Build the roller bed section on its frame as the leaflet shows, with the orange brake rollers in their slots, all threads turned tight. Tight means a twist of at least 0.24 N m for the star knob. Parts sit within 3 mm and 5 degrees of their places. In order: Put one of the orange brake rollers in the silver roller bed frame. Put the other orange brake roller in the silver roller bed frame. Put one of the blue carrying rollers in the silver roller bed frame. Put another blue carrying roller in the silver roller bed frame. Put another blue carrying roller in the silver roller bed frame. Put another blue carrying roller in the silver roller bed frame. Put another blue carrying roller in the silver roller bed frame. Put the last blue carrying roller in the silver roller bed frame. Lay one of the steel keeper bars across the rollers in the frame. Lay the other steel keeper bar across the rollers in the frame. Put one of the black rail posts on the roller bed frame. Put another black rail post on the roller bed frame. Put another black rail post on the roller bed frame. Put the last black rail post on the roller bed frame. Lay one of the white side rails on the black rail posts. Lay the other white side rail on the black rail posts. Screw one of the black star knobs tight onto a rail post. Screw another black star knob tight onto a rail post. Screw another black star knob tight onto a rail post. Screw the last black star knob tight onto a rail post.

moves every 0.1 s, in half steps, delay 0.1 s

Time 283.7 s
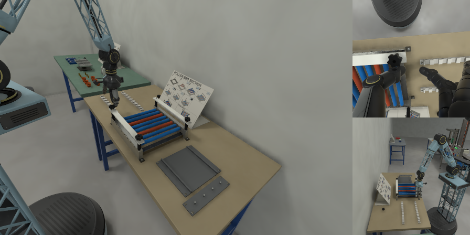C532 R417629482500600500445500584034t500474674i530625657m500531678r470622660e388455442

R496500454t500492501
R477500454t500491502
R457502465t500493501
R451502485
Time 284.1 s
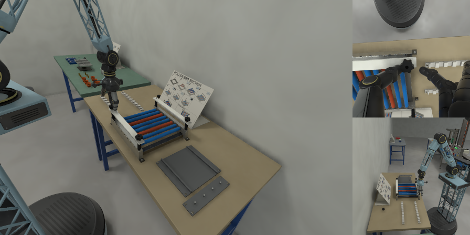C532 R415629473500600500445500583045t500463676i530625657m500531678r470622660e389453437

R454500504
R461500519t500503500
R471500535t500506500
R486500546t500509499
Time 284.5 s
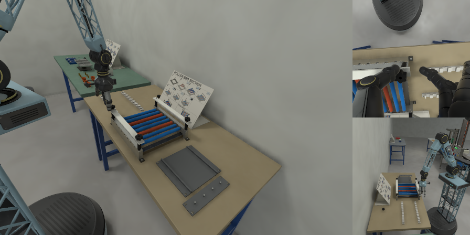C532 R407629474500600500445500584050t500458677i530625657m500531678r470622660e385452439

R508500552t500512498
R529500555t500514498
R547500545t500514498
R565500541t500516497
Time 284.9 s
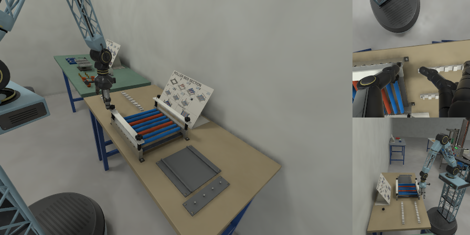C532 R405629478499600497450502586050t500458677i530625657m500531678r470622660e383453443

R579500531t500517497
R505504505500498500500t500513497m500503500 B500500500
hold
Rt500497500
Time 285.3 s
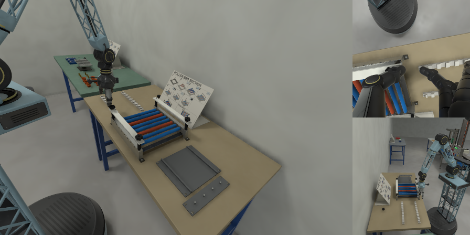C532 R406630480497600495456503590035t500474674i530625657m500532678r470622660e384454444

Rt500492501
Rt500490502
R500498502t500492502m500498500
R494490501t500491502
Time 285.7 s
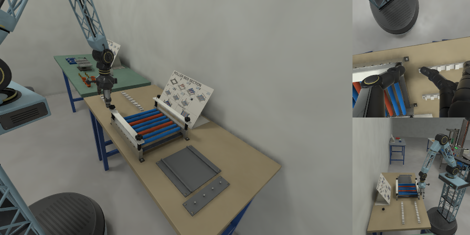C532 R406630479498600495452503588038t500472674i530625657m500534678r470622660e384454444

R492480500t500492502
R494466499500496500500t500493502
R500464498500490500500t500499501
R507474496500482502500t500501500
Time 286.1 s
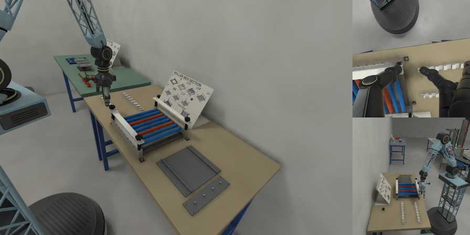C532 R405624479498600496449503586045t500464676i530625657m500532678r470622660e380450439

R513488493500472502500t500503499
R516496490502466500500
R516500488502462500500
R516500488502462500500
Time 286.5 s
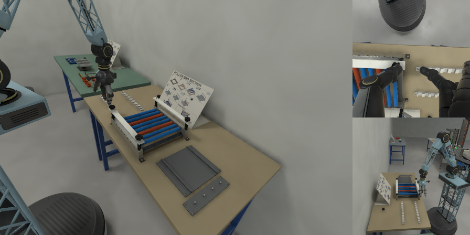C532 R407622478499600496433502575043t500466676i530625657m500532678r470622660e382449436

R518500490502462500500
R518500488502462500500
R516500488502460500500
R516500488502460500500
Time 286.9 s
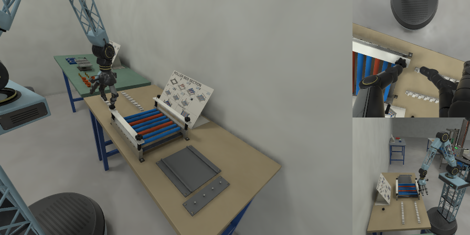C532 R411622475500600498413501550043t500466675i530625657m500532678r470622660e388449431

R516500488502462502500
R516500488502462502500
R518500488502464500500
R514500491502470500500
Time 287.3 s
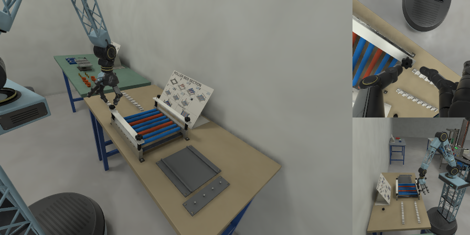C532 R414622473499600499404500527043t500466675i530625657m500532678r470622660e391449428

R511500493502476500500
R507500496500482500500
R505500497500488500500
R503500497500492500500
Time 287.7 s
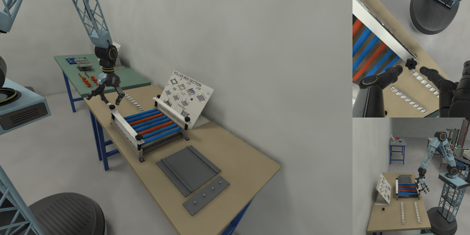C532 R416622472500600499401500510043t500466675i530625657m500532678r470622660e394449425

R502498498500494500500
hold
hold
hold
hold
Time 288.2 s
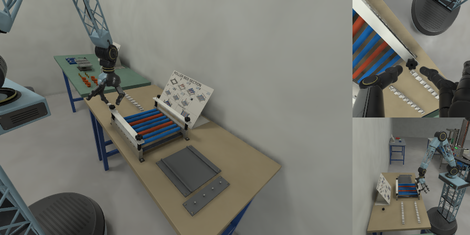C532 R417622471500600500400500507043t500466675i530625657m500532678r470622660e395449424

hold
R500500500500510500500
R500502498500522500500
R497506497502534500500
R495512497502538500500
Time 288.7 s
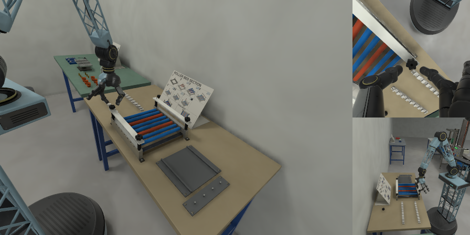C532 R417622471500600500401500514043t500466675i530625657m500532678r470622660e395449425

R498520498500532500500
R500528500500524500500m500499500r500503497
R500526500t500504500m500496500
R500520498500504498500
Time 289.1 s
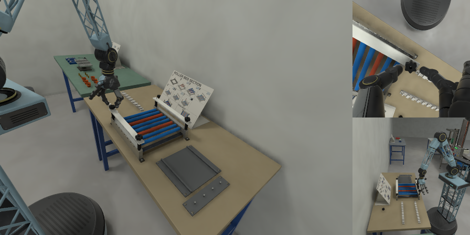C532 R416626471500600500407500537042t500466675i530625657m500532678r470622660e394451429

Rt500504500m500496500
R498502500500500500500t500504500m500496500
Rt500504500m500496500
R502500500t500504500m500496500
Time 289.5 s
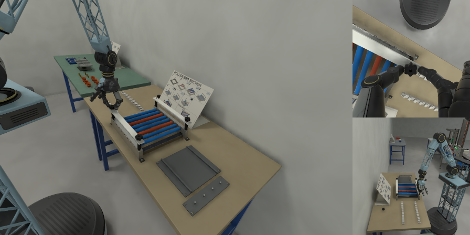C532 R416629471500600500408500538034t500470675i530625657m500527678r470621660e395453432

Rt500499500m500496500
R500500500500504500500m500496500
R500500500500524500500t500501500m500499500
R500500500500550500500t500510498i500496503m500487496r500502499
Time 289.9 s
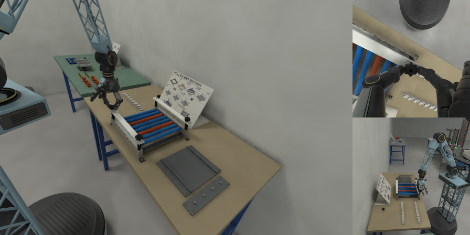C532 R416629471500600500408500539029t500471676i530625657m500524678r470621660e395453432

R500500502500578500500t500519494i500493506m500475489r500498502
R500500502500598500500t500524491i500493506m500466484r500494505e462498531
R500498502500606500500i500492506r500492506
R500498502500608500500t500523491i500492506m500466484r500492506
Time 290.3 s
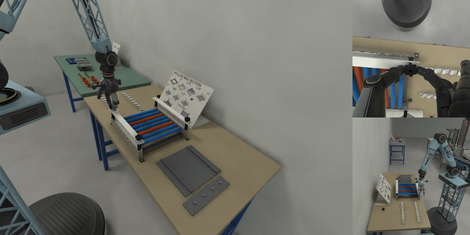C532 R416629471500600500439500580025t500474675i530619661m500522677r470620661e390452436

R500498502500608500500i500492506r500493505
R500498502500608500500i500492505r500492505
R500498502498608500500i500492505r500492505
R500498502498608500500t500524491i500492505r500493504
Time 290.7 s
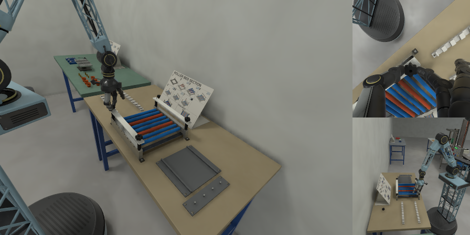C532 R416629471500600500514500599024t500474675i530610668m500521677r470610669e383453442

R498498502500608498500i500492505r500493504
R498498500500608498500i500492504
R498498502500608500500r500495502
R498498502500608500500
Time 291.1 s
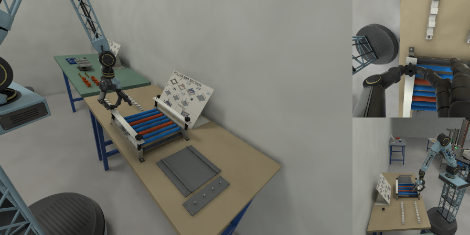C532 R417629470500600499580501560024t500474675i530600674m500521677r470602673e376454448

R498498502500608500500i500497501r500497501e451512538
R498498502500608500500i500497501r500496502
R498498502500610500500
R498498502500608500500
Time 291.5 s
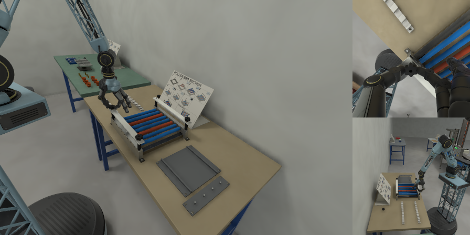C532 R416629470499600500599501485024t500474675i530596676m500522677r470597675e367457455

R498498502500606500500
R501498504500604500500
R501498504500602500500
R500496502500600500500e451526538
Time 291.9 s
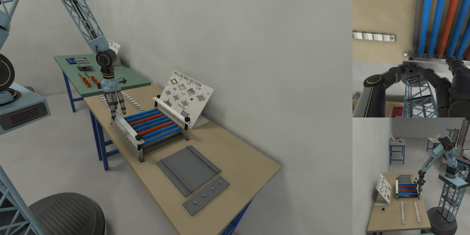C532 R416629470499600500559501420024t500475675i530595676m500522678r470595676e359460462

R500498502500598500500
R500498502500596500500
R500496502500588500500
R500498502500574500500
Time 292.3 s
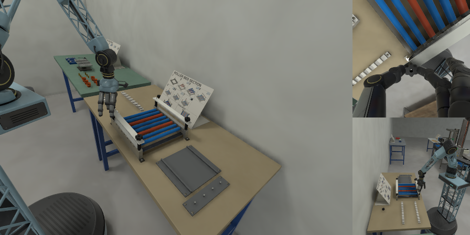C532 R416629470499600500492500400024t500475675i530595676m500523678r470595676e350466469

R500498502500548500500t500513496m500480493
R500496502500516500500t500501500m500498500
R500496502500496500500t500499500m500499500
R500498500500492500500m500500499
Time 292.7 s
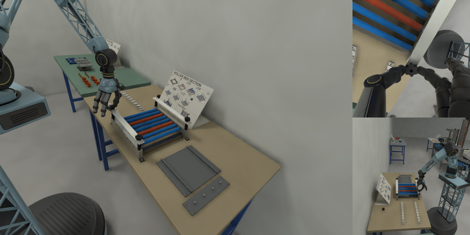C532 R416629470499600500456500410026t500475676i530595676m500524678r470595676e346469472

Rt500499500m500499499
Rt500498500m500499499
R500500500500488500500t500495499m500502499
R500500500500466500500t500492500i500514493m500506499r500515492
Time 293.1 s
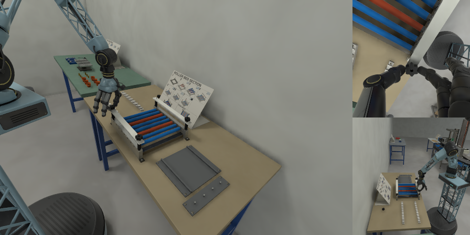C532 R416629471500600500459500409030t500473676i530595676m500526678r470595676e346468472

R500500500500440500500t500494500i500517491m500507499r500519489e521484483
R500500498500418500500i500521488m500505500r500519489
R500500498500418500500i500517488m500501500r500516489
R502498500500450500500i500513490r500512491
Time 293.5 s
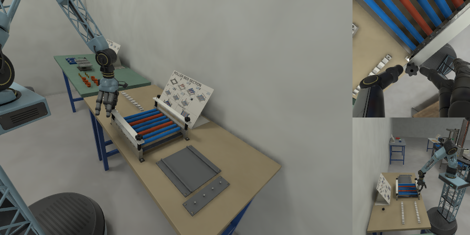C532 R416629471500600500497500400042t500467676i530611668m500532677r470612667e350465469

Ri500506495
R498500500r500504496
Ri500505496r500503497
R500500500500488500500r500503497
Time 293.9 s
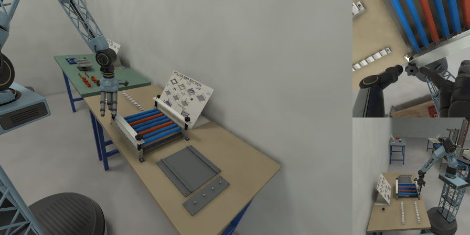C532 R416629471500600500519500402042t500467676i530622660m500532677r470622660e353463466

R500500500500452500500i500502498r500505496
R500500500500418500500i500502498e531482474
R502500498500402502500r500503497
R500500498500398502500
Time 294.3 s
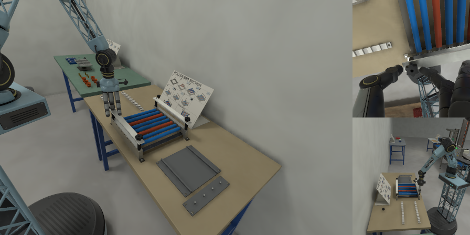C532 R416629470500600500556500417042t500467676i530623659m500532677r470625657e358460462

R500498500500396500500i500503497
R500498500500394500500
R500498500500392500500
R500500500500392500500
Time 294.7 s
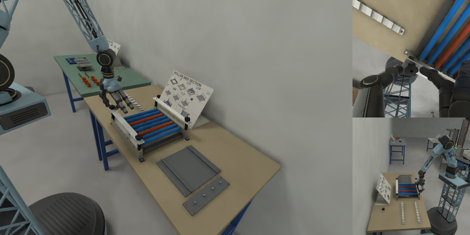C532 R416629471500600499595500470042t500467676i530623659m500532677r470625657e365457456

R500500500500392502500e536488469
R500500500500392502500
R500500500500392500500
R500500498500394500500
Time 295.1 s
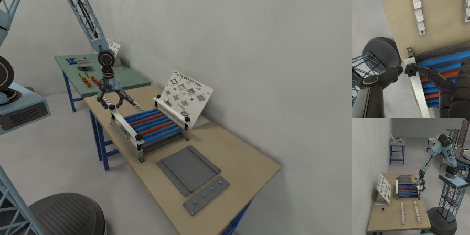C532 R416629471500600499588501547042t500467676i530622659m500532677r470625657e373455450

R500498498500394500500
R500500500500392502500
R500500500500392502500
R500500500500392500500
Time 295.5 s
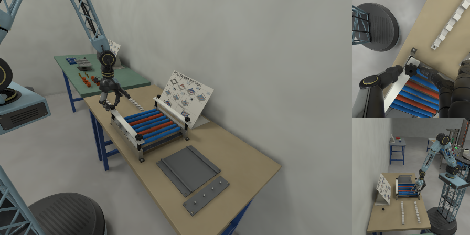C532 R416629471500600499528501596042t500467676i530622659m500532677r470625657e381453443

R500500500500394500500
R500500500500394500500
R502500500500394500500
R500498500500392502500e533500472
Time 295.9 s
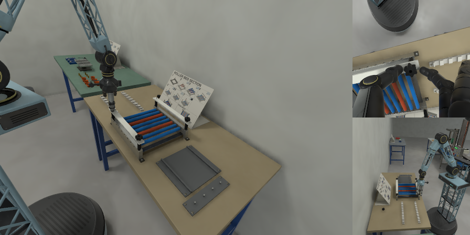C532 R416629471501600499444501583042t500467676i530622659m500532677r470625657e390452436

R498498500500392502500
R500500500500394500500t500501500i500502498
R500502498500410500500t500504500m500496500
R500500498500432500500
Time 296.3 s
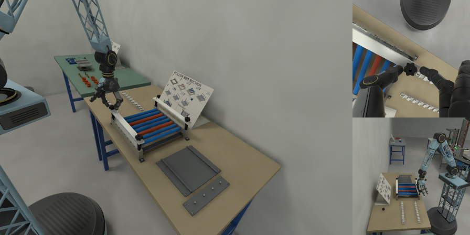C532 R416629471500600500404500528042t500467676i530622659m500532677r470625657e395453432

R500500500500462500500t500504500i500503497
Rt500504500m500496500
Rt500504500
Rt500504500m500496500
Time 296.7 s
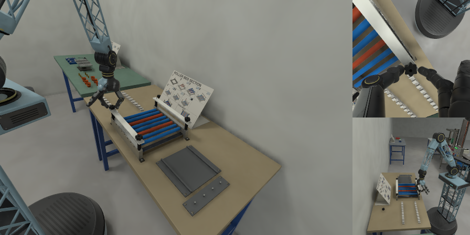C532 R416629471500600500400500495032t500471676i530621660m500527677r470625657e398453429

Rt500499500m500496500
R500500500500502502500m500496501
R500500500500522502500t500503499m500497499
R500500500500548500500t500513496i500501499m500485494r500495504
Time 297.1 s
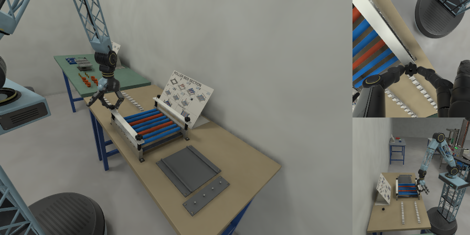C532 R416629471500600500400500496029t500471676i530621660m500524678r470625657e398453429

R500500500500576498500t500522492i500497502m500472487r500493506
R498500502500598500500t500524491i500494505m500467485r500493506
R500498502500608500500i500493505r500492506
R500498502500610500500t500524491i500495504r500492506
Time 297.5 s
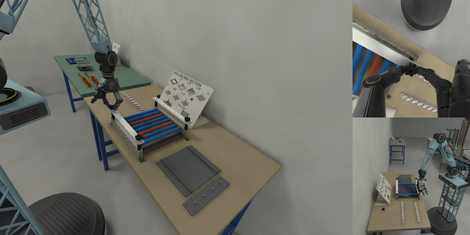C532 R416629471500600500411500545025t500474675i530615665m500522677r470619662e394453433

R498498502500610498500t500523491i500496503r500492506
R500498502500610498500i500494504r500492505e459498534
R500498502500608500500i500497502m500468485r500492505
R500498502500608500500r500492505
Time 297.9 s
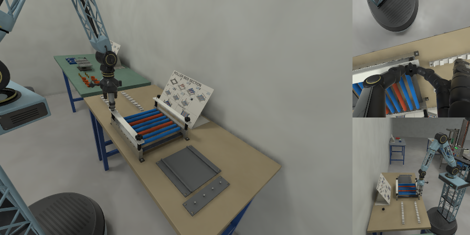C532 R416629471500600499470501595025t500474675i530610669m500522677r470610668e387453439

R500498502500610500500i500499501r500492505
R498498502500610500500i500498501r500492504e456504533
R498498502500610500500
R498498502500608498500
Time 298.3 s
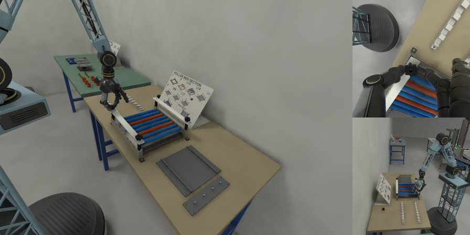C532 R416629471499600500548501588025t500474675i530607671m500522677r470600674e380453445

R498498502500608498500i500498501r500497501
R498498502500610500500i500497502
R500498502500610500500
R500498502500608500500
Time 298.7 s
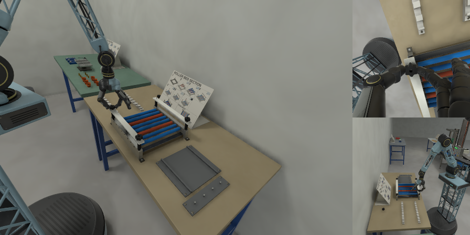C532 R416629470500600500596501527025t500474675i530604672m500522677r470596676e372455451

R498496502500608500500
R498496502500604500500i500501499
R498498502500570500500e463512527
R500496502500528500500
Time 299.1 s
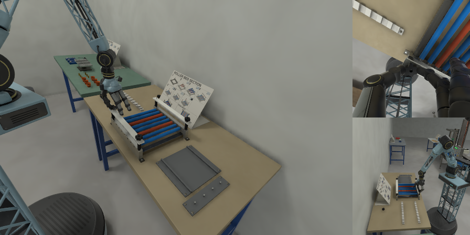C532 R416629470499600500587501452025t500474675i530603673m500523677r470595676e364458458

R500496502i500498501
hold
R500496502500502500500
R500498502500536500500i500498501
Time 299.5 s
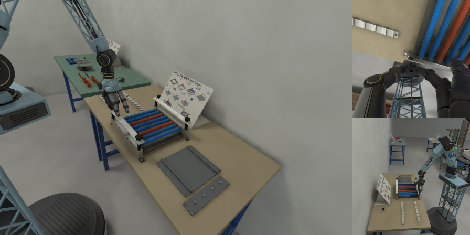C532 R416629470499600500580500440025t500475675i530602673m500523677r470595676e361459460

R500498502500576500500
R500496500500598500500
R500496500500600500500i500498501m500466484
R498496500500598500500
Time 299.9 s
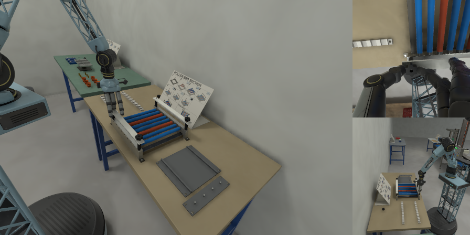C532 R416629470499600500546500411025t500475675i530600674m500523677r470595676e356462464

R498496500500598500500e456526533
R498496500500592500500
R498496500500576500500
R498496500500552500500t500513495m500479492
